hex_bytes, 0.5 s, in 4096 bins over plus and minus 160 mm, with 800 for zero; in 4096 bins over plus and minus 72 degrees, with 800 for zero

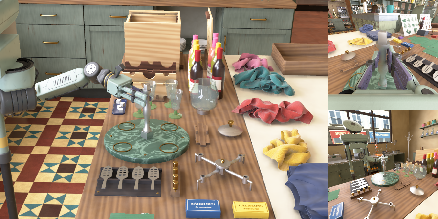R -60 680 1584, 80 17 -58, -58 0 -81, 19. Base. Camera 858, 1 42 91, 100 -2 0

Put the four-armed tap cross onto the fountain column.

7F57FF802800800800AFD800800800
